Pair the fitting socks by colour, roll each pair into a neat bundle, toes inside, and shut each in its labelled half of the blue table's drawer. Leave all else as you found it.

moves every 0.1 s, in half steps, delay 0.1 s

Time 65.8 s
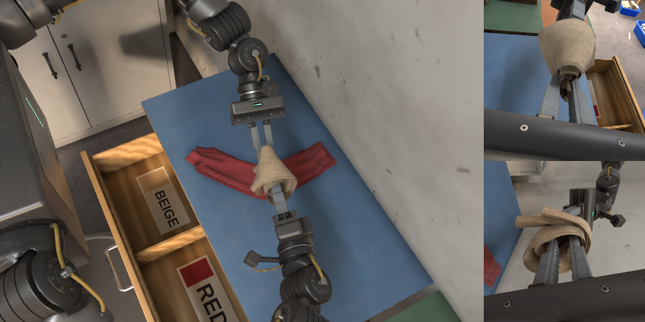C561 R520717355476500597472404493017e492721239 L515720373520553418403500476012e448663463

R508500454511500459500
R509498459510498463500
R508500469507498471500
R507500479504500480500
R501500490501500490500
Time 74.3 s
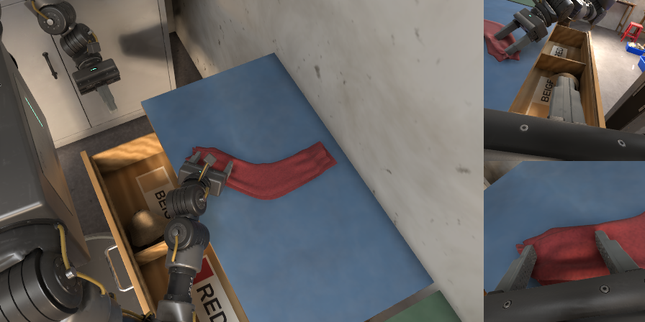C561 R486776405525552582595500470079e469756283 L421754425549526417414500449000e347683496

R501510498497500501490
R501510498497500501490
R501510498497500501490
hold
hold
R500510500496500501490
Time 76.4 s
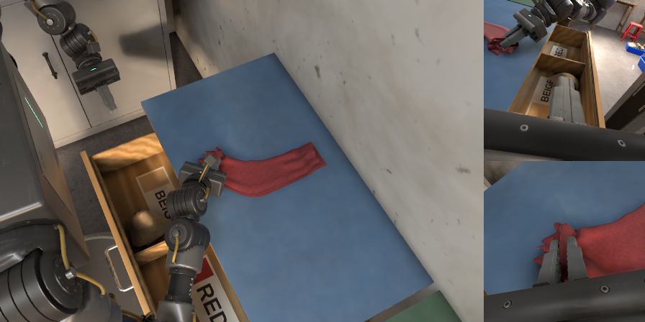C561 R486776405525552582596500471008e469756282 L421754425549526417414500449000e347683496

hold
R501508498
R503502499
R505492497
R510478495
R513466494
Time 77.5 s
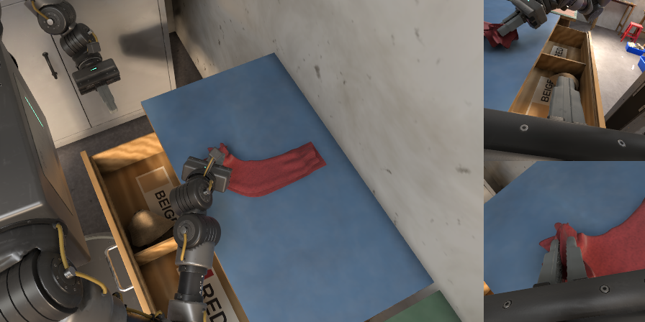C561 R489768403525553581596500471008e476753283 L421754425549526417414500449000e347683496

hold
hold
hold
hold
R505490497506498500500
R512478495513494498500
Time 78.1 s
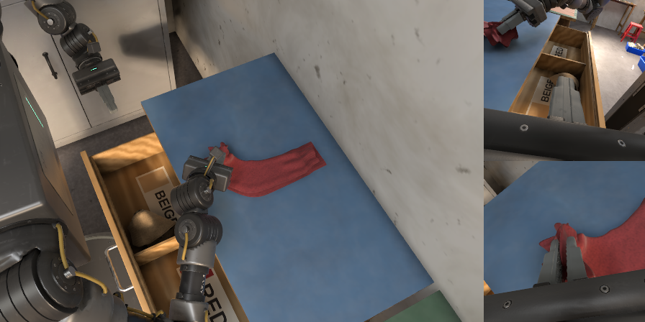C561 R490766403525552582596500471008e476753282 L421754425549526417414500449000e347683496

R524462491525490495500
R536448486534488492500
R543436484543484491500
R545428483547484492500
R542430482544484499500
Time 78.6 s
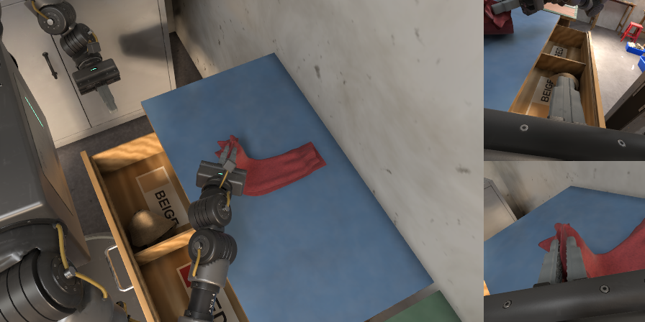C561 R499752400517523596598502483008e479749271 L421754425549526417414500449000e347683496

R538436481543486512500
R528446486535490536500
R516460490527492561500
R504470495517494583500e492506506
R499478497510494600500e491510510
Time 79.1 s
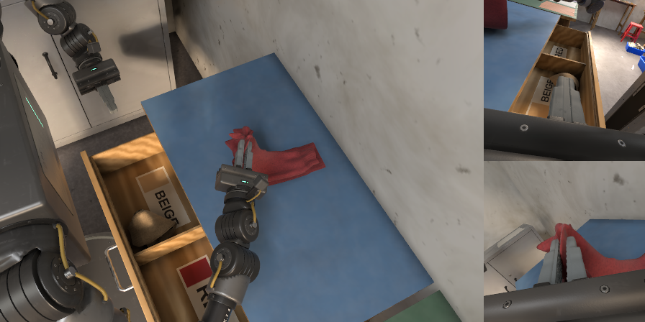C561 R505740397506500600590544495007e481747268 L421754425549526417414500449000e347683496

R494482500508494607500e494508513
R494484500505494609500e496506511
R496482499504494606500e496504511 L506498500499502497500
R496482499501494608500 L515494499
R496482499501494608500 L534488500496504499500
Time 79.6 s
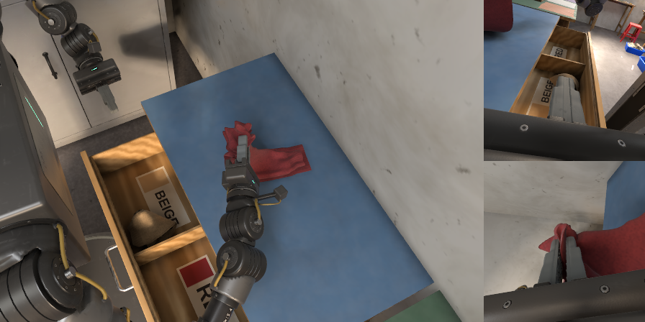C561 R504735397500500600514599500007e479749271 L422753425549525416414501450000e348684496

R496482499499494607500 L551482499494508498500
R496482499499492609500 L569476501492510498500
R496482499497494608500 L582470501490510497500
R496482499495494608500 L584468500491512495500
R494482498495494608500 L584468500491512495500e578512504
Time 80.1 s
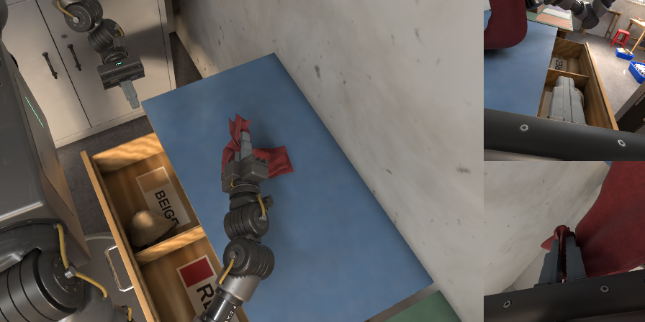C561 R503730396494501600426567495007e480750274 L440747425542518411409500458000e362687499

R494482498493494607500 L584470502491510495500e580510500
R494480498492494609500 L585470502491510495500
R496480499491494608500 L584470500490510497500
R496482499489492608500 L580470494490510497500
R496482499489492608500 L571474481491512495500
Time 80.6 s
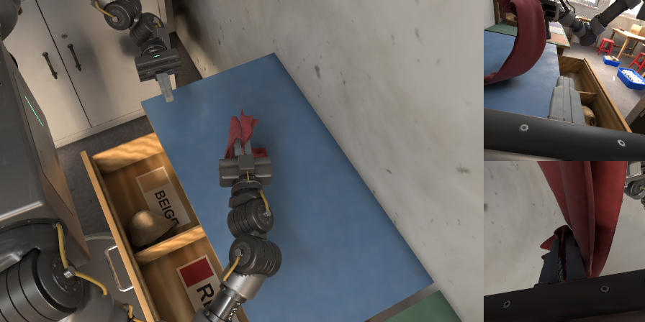C561 R501725396487501599404476488006e480749279 L462739425533509406406500467000e383691498

R494482498487494607500 L557480466491512495500
R494482498485494606500 L539488450490510497500
R494480498483494606500 L523494440492508498500
R494482498482492608500 L513496447494506498500
R494482498483494606500 L507498464496504499500
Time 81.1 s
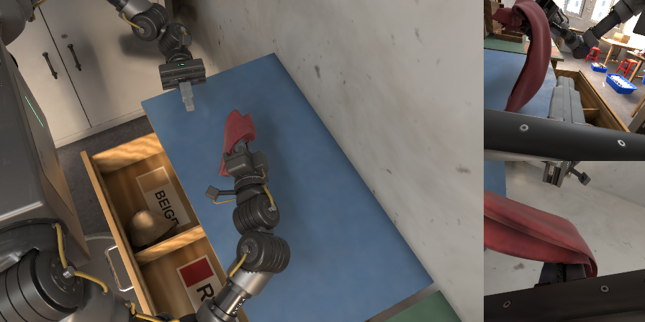C561 R500721395480501598466406494006e482749283 L472736414524501403403501476000e397696494

R494484498482494597500 L503500484
R496484499483494587500 L499500496498500499500
R498488499487496567500
R498492499492498544500
R498494499495498522500
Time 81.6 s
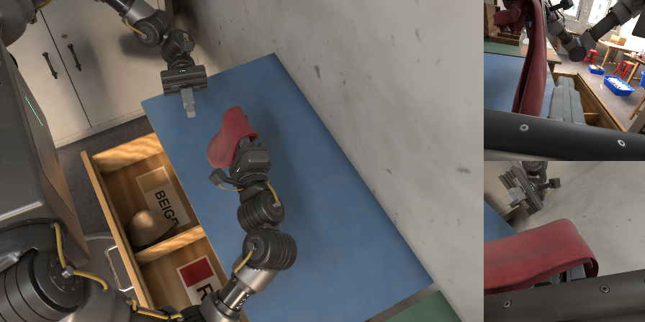C561 R499718395476500597530405508006e483748286 L472736412523499403403500477000e398698493

hold
hold
hold
hold
hold
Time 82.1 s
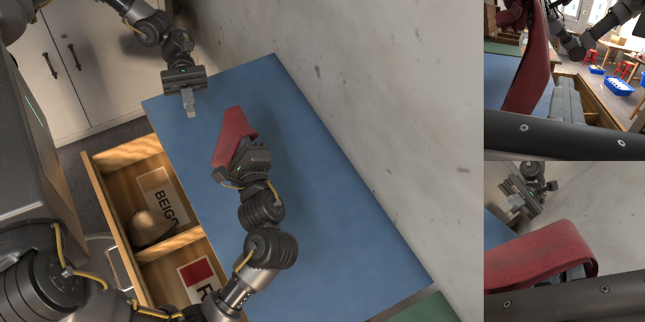C561 R499717395476500597535407509006e483748287 L472736412523499403403500476000e398698493

hold
hold
hold
hold
hold
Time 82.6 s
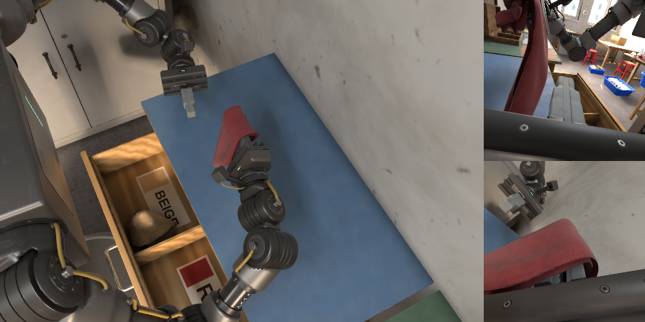C561 R499717395476500597535407509006e483748287 L472736412524499403403500476000e398698493

L505500485
L509500465
L514498437
L519498416e547512479
L522500398502500501500
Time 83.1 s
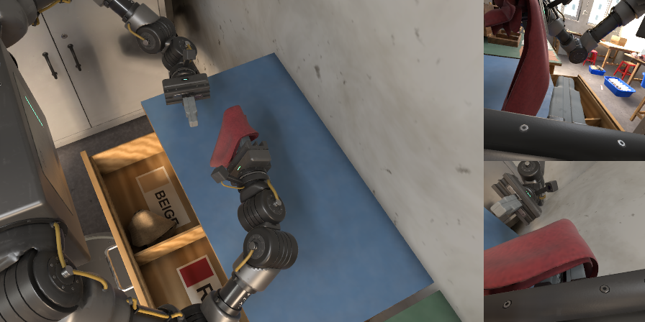C561 R499717395476500597535407509006e483748287 L475736400523499403403501477000e404700490

L527500391
L536502402
L546504422
L562504457
L575504488
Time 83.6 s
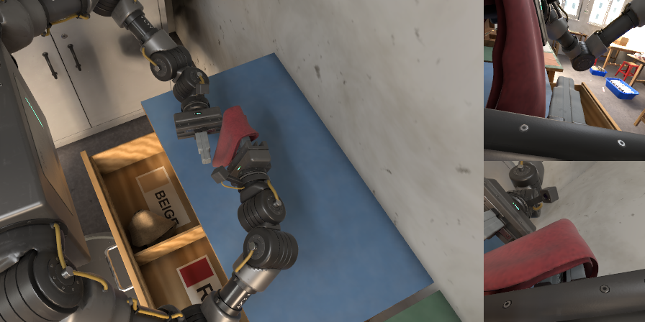C561 R499717395476500597535407509006e483748287 L487736378523500403403500477000e421706480

L586498515
L590488529
L586472534
L579458534
L563442533
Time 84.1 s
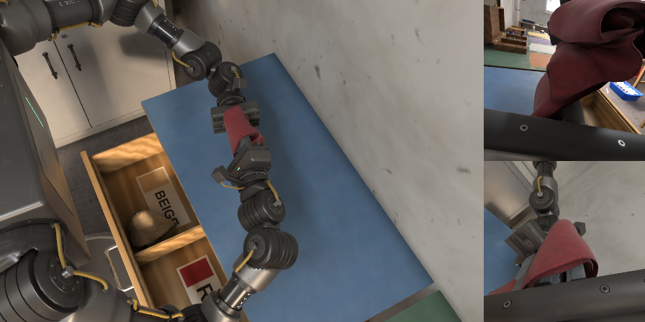C561 R499717395476500597535407509006e483748287 L507733384523500403403500477000e430705473

L548428532
L526418525500498500500
R498500499499500502500 L502414520
L476416515
L453426510
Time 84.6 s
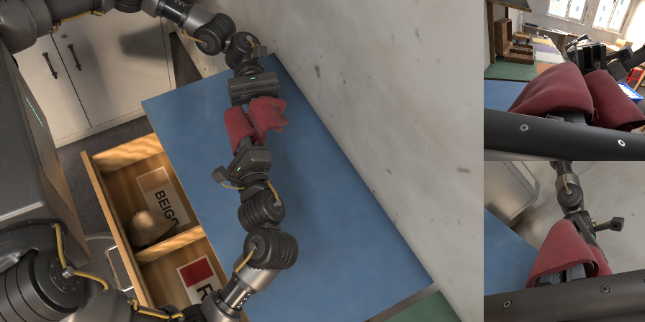C561 R499717395476500597536407509006e483748287 L513711391524500403403500476000e431692477

L430446501
L417468497e446474546
L414500493e445488539
L416526492e448508530
L429548498
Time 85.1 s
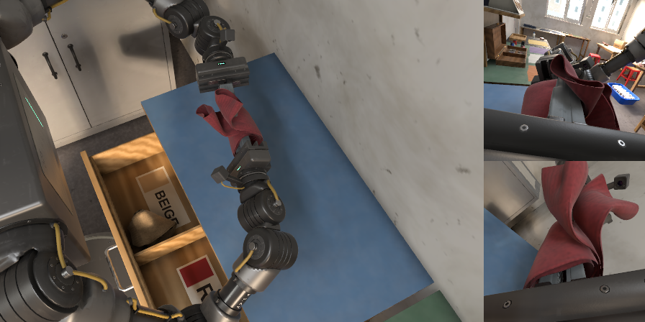C561 R499717395476500597536407509006e483748287 L493706390524500403403500476000e418688487

L444560510
L457558530
L468548548502502501540
L484530562511500504540
L503514562522500505540
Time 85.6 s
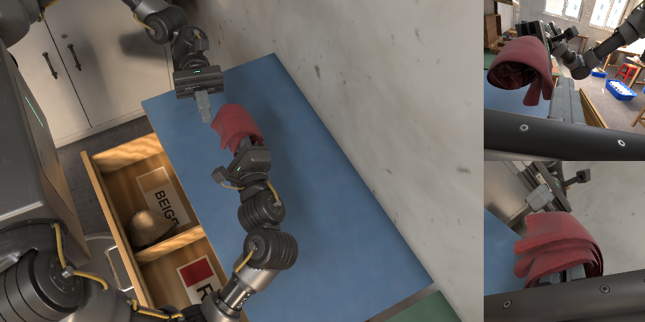C561 R499717395476501597536407509006e483748287 L482719399524503403403500476000e407691492

L526500550535502509540
L543494537549502511540
L550488527553500511540
L549488524551500512540
L536490518539500510500
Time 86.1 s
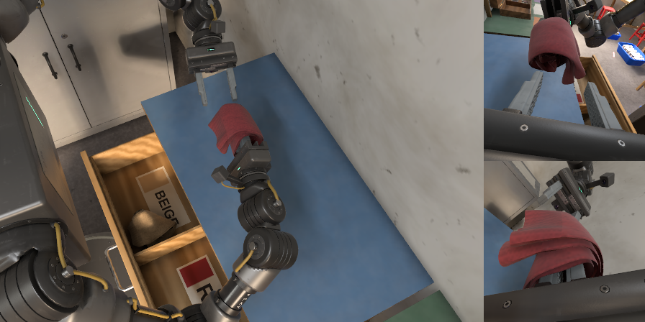C561 R499717395476500597536407509006e483748287 L492717410521542412403500476071e415669491

L524490512528500505500
R499500502 L511496506
hold
hold
L500500500
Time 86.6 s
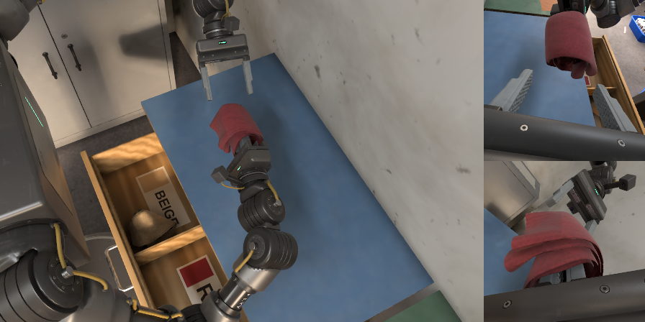C561 R499717395476500597536407509006e483748287 L495716411520553418403500476082e419662488

L500500500
hold
hold
hold
hold
